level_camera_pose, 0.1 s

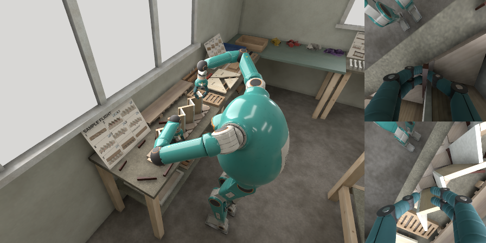R 127 824 1235, -1 100 -1, -100 -1 -5, 20, tips 0 -19 146, 12 18 146, -12 18 147. L -40 1027 957, 4 99 12, -92 9 -39, 3, tips 0 10 145, 12 -10 145, -12 -10 146. Base. Camera 1064, 0 65 76, 100 1 0
R532706559499600499400499495020t500500500i500500500m500500500 L490757489504599512408509461003t500500500i500500500m500500500 B500500500

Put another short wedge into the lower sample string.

R532706559499600499400499495021t500499500 L490757489504599512408508461000t500498499i500502499m500502499
